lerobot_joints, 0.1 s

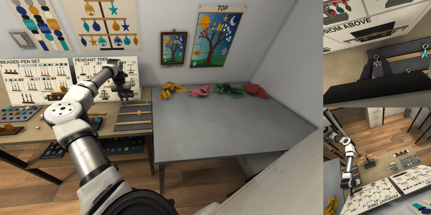R joints -25 103 93 61 77 94 -16, 882 -67 50, 0 0 -100, -35 -94 0, 24. Torso joints 463. Base. Camera 246 -37 483, 68 -33 -66, -44 -90 0
{"j1.pos": -25.2, "j2.pos": 102.9, "j3.pos": 92.9, "j4.pos": 61.5, "j5.pos": 77.3, "j6.pos": 93.9, "j7.pos": -15.6, "grip.pos": 22, "t1.pos": 463.4, "forward.pos": 0.0, "left.pos": 0.0, "turn_left.pos": 0.0}

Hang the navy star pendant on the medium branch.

{"j1.pos": -25.3, "j2.pos": 102.6, "j3.pos": 93.0, "j4.pos": 61.7, "j5.pos": 77.5, "j6.pos": 93.5, "j7.pos": -15.7, "grip.pos": 22, "t1.pos": 463.3, "forward.pos": 0.1, "left.pos": 0.1, "turn_left.pos": 0.0}
